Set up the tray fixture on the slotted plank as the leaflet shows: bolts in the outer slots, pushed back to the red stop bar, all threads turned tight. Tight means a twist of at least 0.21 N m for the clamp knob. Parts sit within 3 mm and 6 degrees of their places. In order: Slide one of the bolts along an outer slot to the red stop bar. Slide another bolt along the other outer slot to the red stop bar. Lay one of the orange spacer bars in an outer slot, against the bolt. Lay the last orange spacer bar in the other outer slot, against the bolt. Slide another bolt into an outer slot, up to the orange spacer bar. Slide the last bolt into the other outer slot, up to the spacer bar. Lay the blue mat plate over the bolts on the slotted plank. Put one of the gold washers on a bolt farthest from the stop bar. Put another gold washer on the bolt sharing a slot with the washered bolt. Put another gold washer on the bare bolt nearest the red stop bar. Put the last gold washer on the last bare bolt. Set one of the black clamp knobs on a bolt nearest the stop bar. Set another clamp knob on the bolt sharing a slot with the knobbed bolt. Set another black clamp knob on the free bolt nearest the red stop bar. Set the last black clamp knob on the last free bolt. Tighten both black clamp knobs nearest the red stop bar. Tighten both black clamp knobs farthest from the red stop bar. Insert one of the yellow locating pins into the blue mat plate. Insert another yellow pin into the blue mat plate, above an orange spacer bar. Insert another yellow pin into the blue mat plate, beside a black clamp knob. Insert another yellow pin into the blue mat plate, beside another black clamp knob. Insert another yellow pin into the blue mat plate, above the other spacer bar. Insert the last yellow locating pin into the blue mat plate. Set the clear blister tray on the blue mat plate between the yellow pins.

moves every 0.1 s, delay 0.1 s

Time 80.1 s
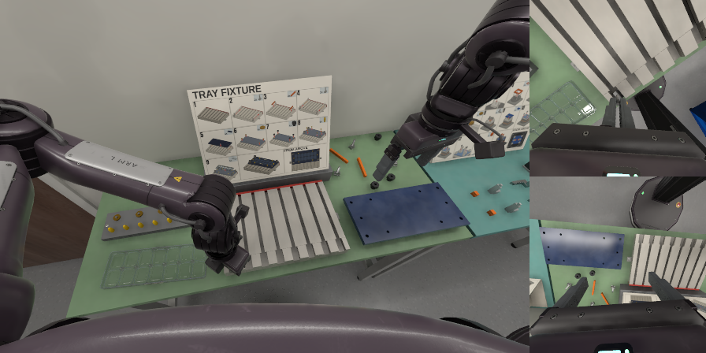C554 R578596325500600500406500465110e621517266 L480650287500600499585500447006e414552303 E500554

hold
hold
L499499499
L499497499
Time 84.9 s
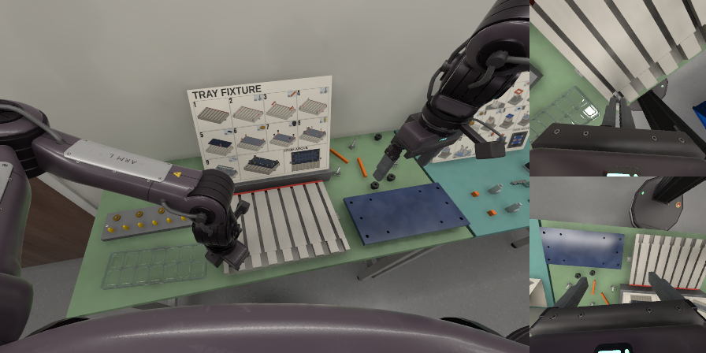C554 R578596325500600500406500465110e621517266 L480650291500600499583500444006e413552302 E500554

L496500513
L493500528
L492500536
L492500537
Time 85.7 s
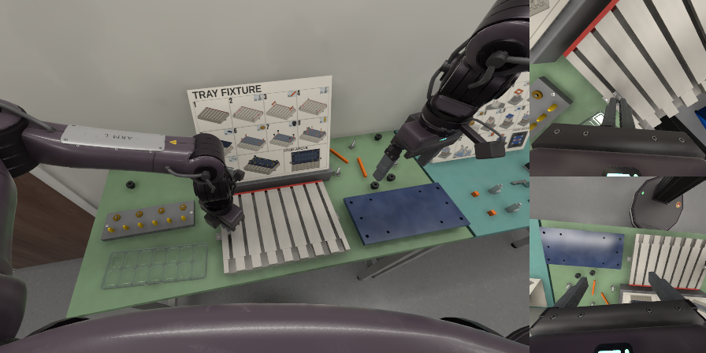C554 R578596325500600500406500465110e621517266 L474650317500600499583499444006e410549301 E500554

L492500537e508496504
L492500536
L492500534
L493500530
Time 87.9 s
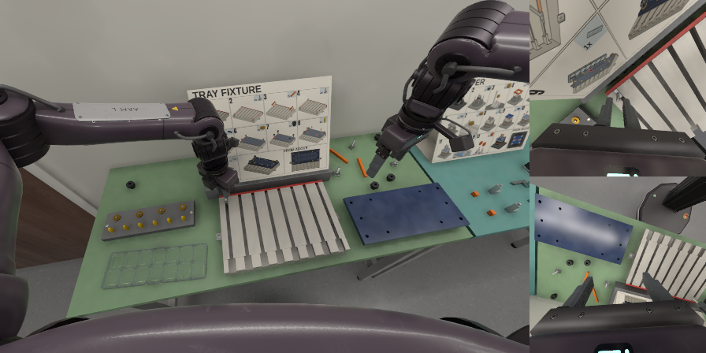C554 R576609340500600499422499438074e611518281 L470646339500600500583500444018e413545302 E500554

R493538543501473500462e475529540 L491485497
R493538542501473500500e471531539 L488486496
R493538543501473500500e467533536 L486488496
R493539542501473500500e463538534 L485489497
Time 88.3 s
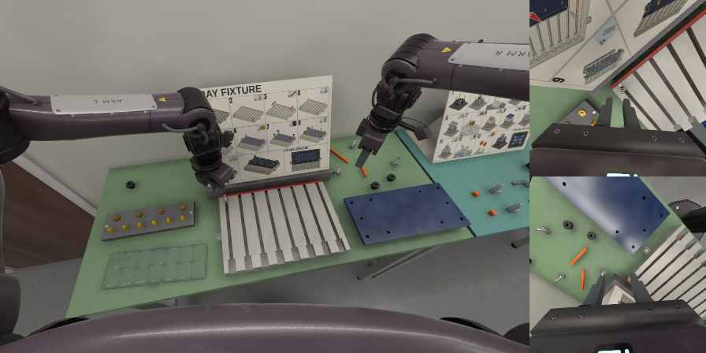C554 R573626359500600499454499411032e599531297 L465639339500600500583500444018e408542299 E500554

R493539535501475500500e463537528 L485492497
R495538525501478500500e468535521 L487494497
R498534514501483500500e475532514 L490495496
R499529505501487500500e483527509 L492496497
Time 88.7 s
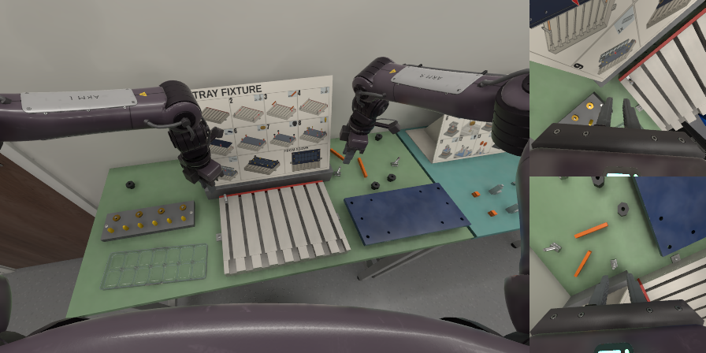C554 R571644373500600499488499401032e586546306 L460636337500600500583500444018e404540295 E500554

R500520501501491500500 L495498498
R500509499
R500501499
L500499499
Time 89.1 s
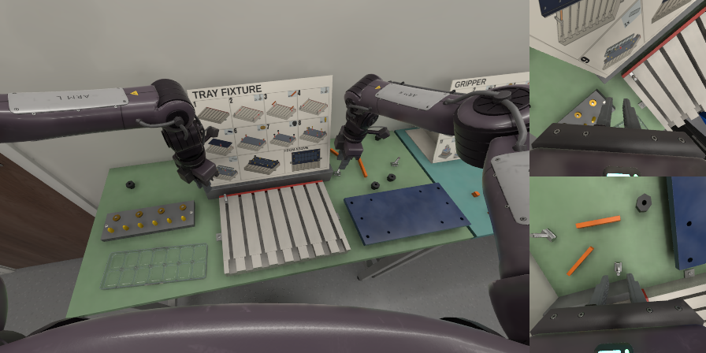C554 R570651375500600499499499400032e584550307 L458636337500600500583500444018e403540295 E500554

hold
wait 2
R501499498 L500498499
hold
R501499497
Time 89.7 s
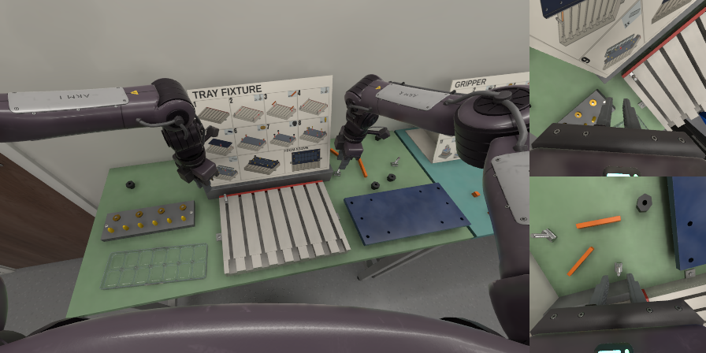C554 R571651375501600500498500400032e584550307 L458635337500600500583500444018e403540295 E500554

hold
hold
R500513498501505501500
R500525498501509501500
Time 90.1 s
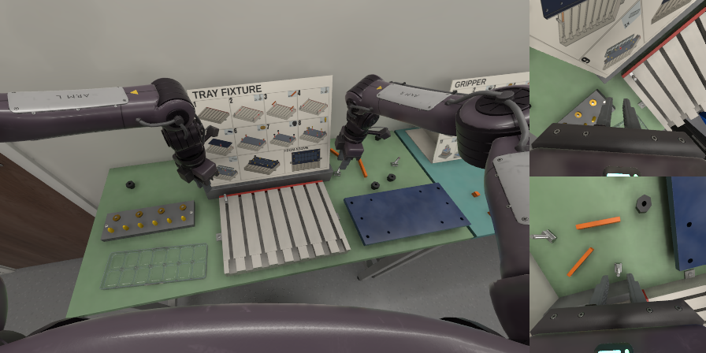C554 R571653375500600500495500400032e585551307 L458635337500600500583500444018e403540295 E500554

R501522497500506500500
R500511498500502500500
R500504498
hold
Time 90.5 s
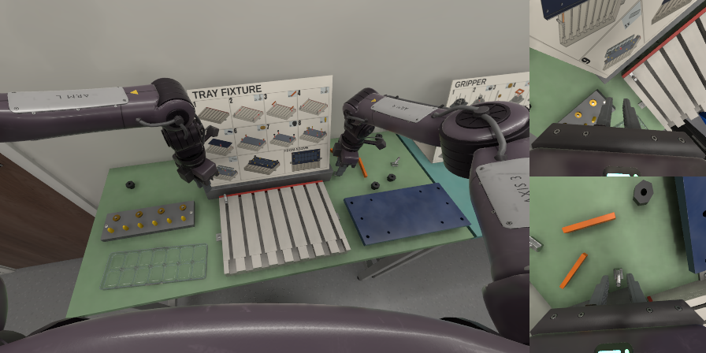C554 R571660374500600500490500401032e583556307 L458635337500600500583500444018e403540295 E500554

hold
hold
R501499498500500500468
hold
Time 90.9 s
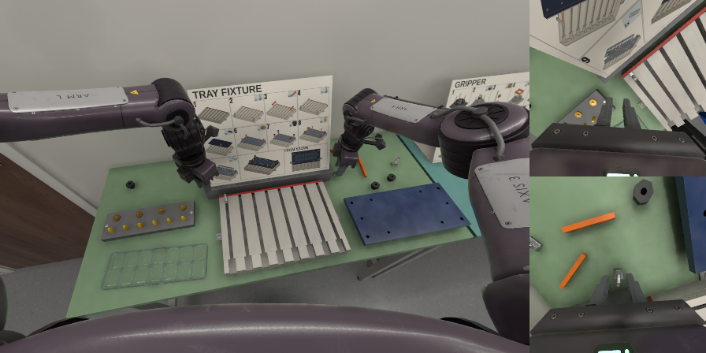C554 R571660374500600500490500401032e583556307 L458635337500600500583500444018e403540295 E500554

hold
hold
hold
hold
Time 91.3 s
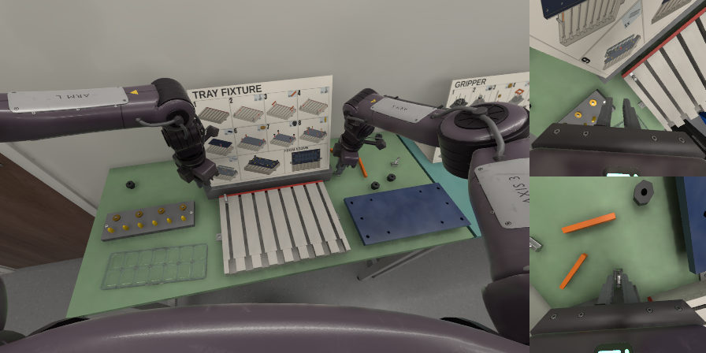C554 R571660374500600500490500401006e583556307 L458635337500600500583500444018e403540295 E500554

hold
hold
R500484497500501499500
R500469497500503499500
R500461496500504500500
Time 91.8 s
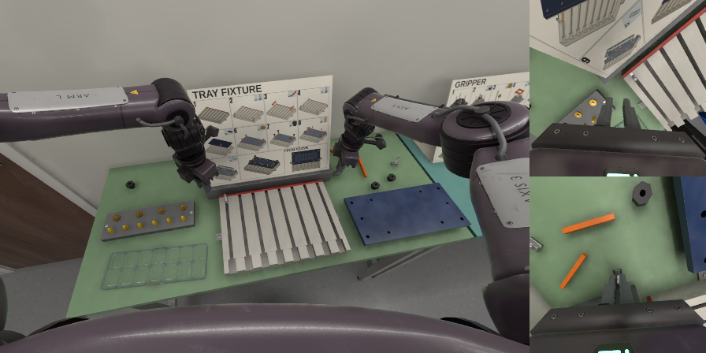C554 R571656374500600500488500401006e585552306 L458635337500600500583500444018e403540294 E500554

R499462491500506501500
R496468477500512500500
R493477462499519500500
R491488450499522501500e534492479
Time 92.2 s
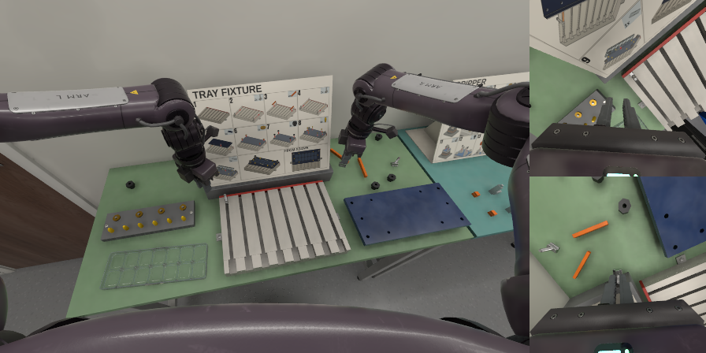C554 R570641367500600500474501404006e598544301 L458635337500600500583500444018e403540295 E500554

R490496444500523501500
R490500442500524500500
R489500443499524500500
R489500443499524500500
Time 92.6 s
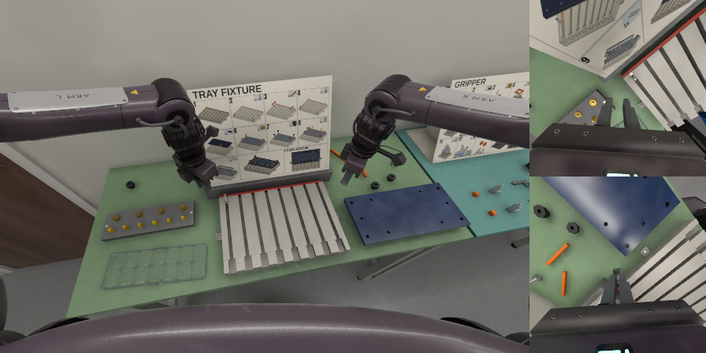C554 R566639344500600501441501419006e612544290 L458635337500600500583500444018e403540295 E500554

R489500443499524500500e519505480
R488500443500524501500e517503480
R489501443500524501500e514504482
R490507449499524500500e508507489
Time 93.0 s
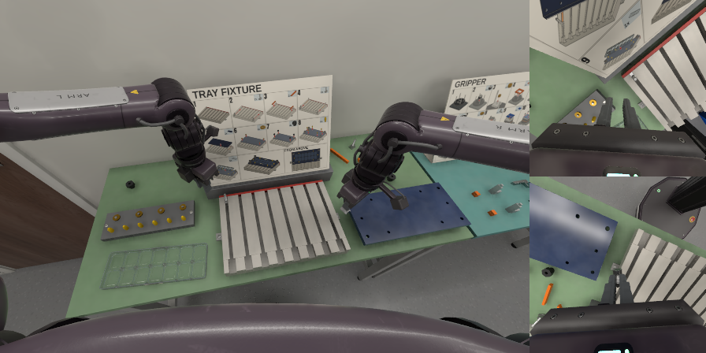C554 R561639316500600501414501450006e621546280 L458635338500600500583500444018e403540295 E500554

R492514457499524500500e505510494 L500500499
R495520472499520500500e502512498
R497521487500516501500e499508501
R499514495500509500500e498506503
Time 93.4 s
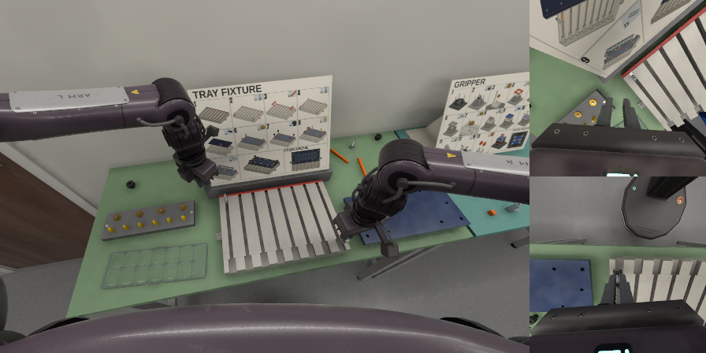C554 R559648303500600500402500479006e622551279 L458635338500600500583500444018e403540295 E500554

R500503498500503500500
hold
R499499499
hold
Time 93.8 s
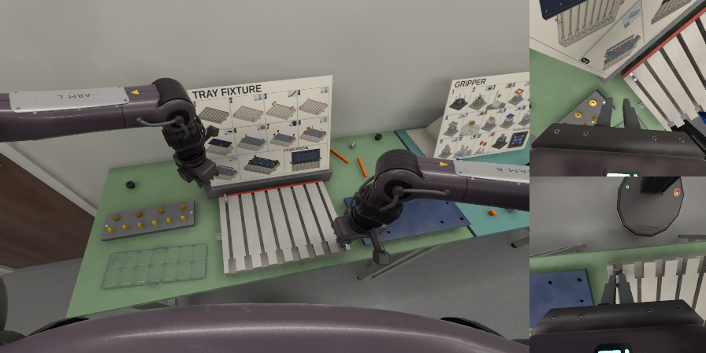C554 R559648303500600500402500481006e622551278 L458635338500600500583500444018e403540295 E500554

R499501500
R499503500
R499504499
R499505499
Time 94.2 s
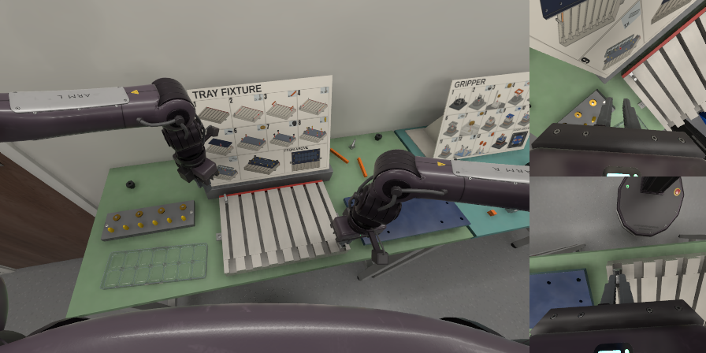C554 R558650303500600500402500481006e622552279 L458635338500600500583500444018e403540295 E500554

R499505499
R500505499
R500505499
R500504499
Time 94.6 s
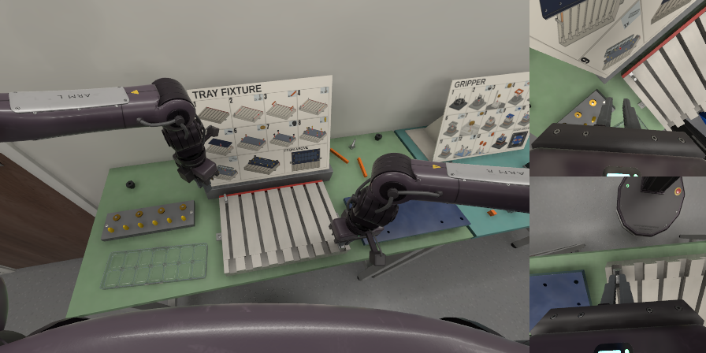C554 R558652303500600500402500481006e621553279 L458635338500600500583500444018e403540295 E500554

R499502499
R499500501
R499500503
R499499504
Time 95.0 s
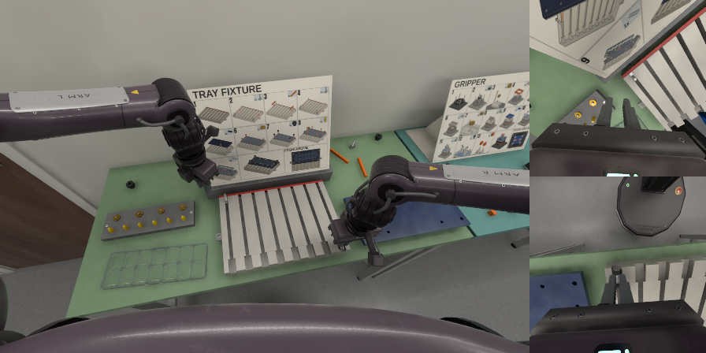C554 R558653304500600500402500481006e621553280 L458635338500600500583500444018e403540295 E500554

R499499504
R499499505
hold
R499499500
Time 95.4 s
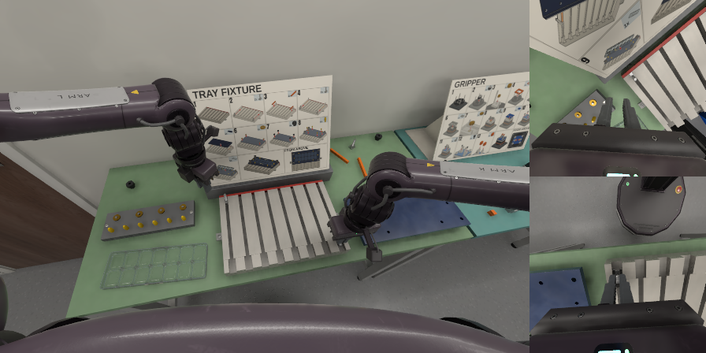C554 R558653306500600500402500481006e620553281 L458635338500600500583500444018e403540295 E500554

R499499499
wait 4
R499499500
hold
hold
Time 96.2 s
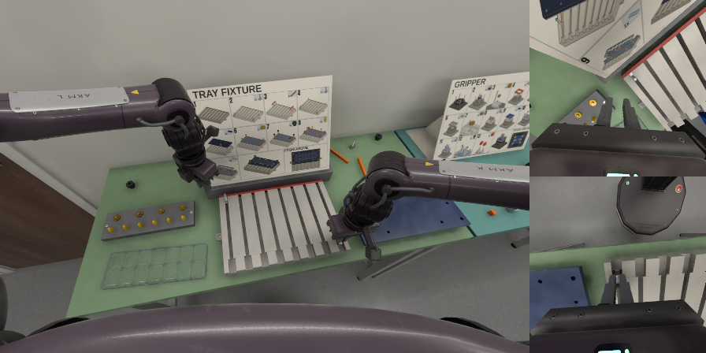C554 R557653306500600500402500481006e620553281 L458635338500600500583500444018e403540295 E500554

R497499513
R494499528
R492499535e482498521
R492499537e481497521
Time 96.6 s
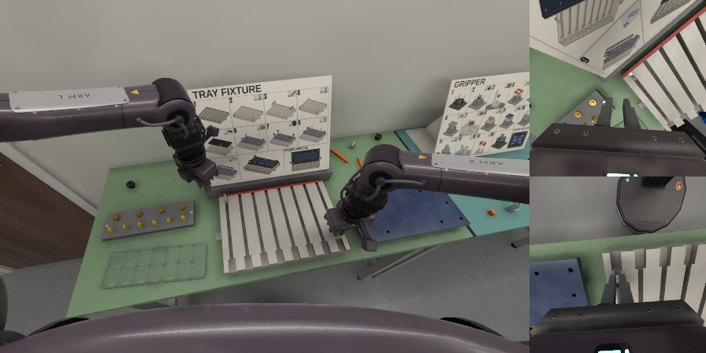C554 R556653315500600500402500481006e615553287 L458635338500600500583500444018e403540296 E500554

R492499537e482498519
R493499536
R493499535
R493499536
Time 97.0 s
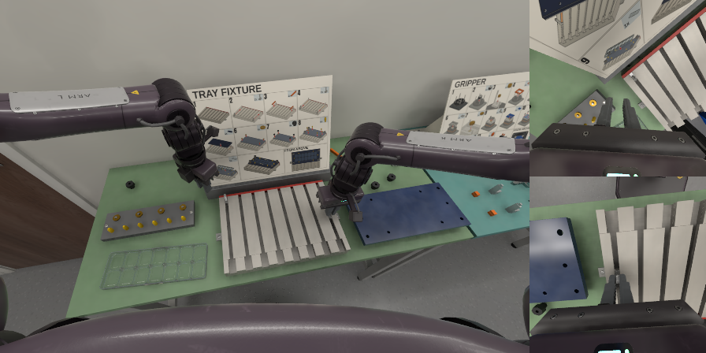C554 R553653331500600500402500481006e607553295 L458635338500600500583500444018e403540295 E500554

R492499536
R492499535
R493499533e474498516
R494499529e476499513
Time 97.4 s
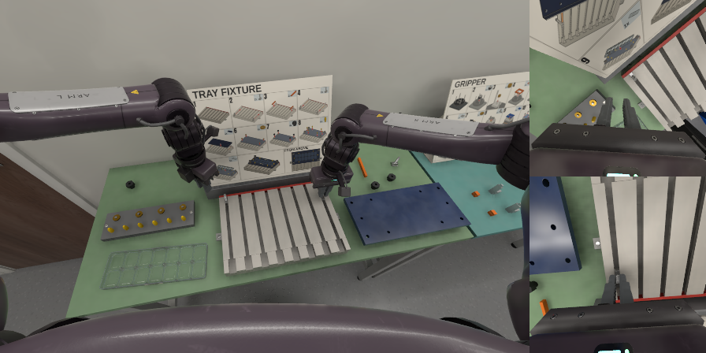C554 R549653347500600500402500481006e596553301 L458635337500600500583500444018e403540295 E500554

R495499520
R497499510
hold
hold
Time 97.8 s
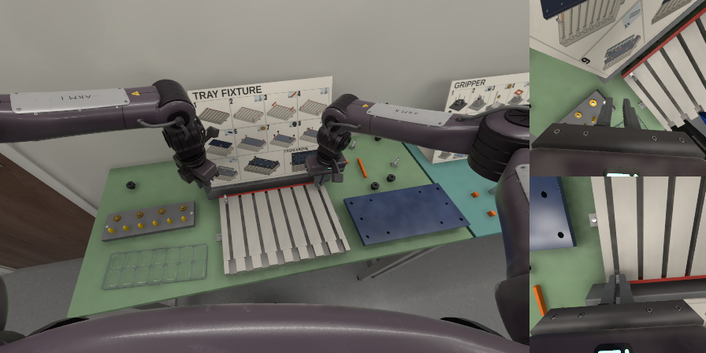C554 R548654355500600499402500481006e592554304 L458636338500600500583500444018e403540295 E500554

hold
hold
R500499500500500500500
hold
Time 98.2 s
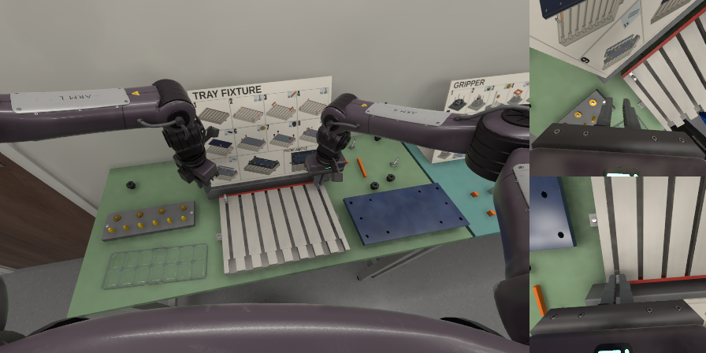C554 R548654355500600499402500481006e591554304 L458636338500600500583500444018e403540295 E500554

hold
hold
R499500500501500500512
hold
hold
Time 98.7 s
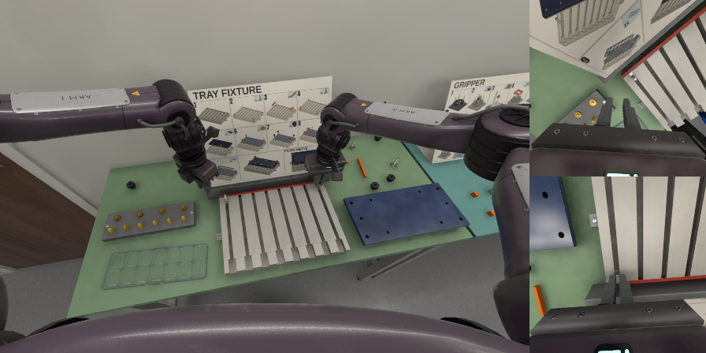C554 R548654355501600499402500481010e591554305 L458636338500600500583500444018e403540295 E500554

hold
R501495498501500500500 L497499496
R500483499502500501500 L492499490
R500473498 L487499485
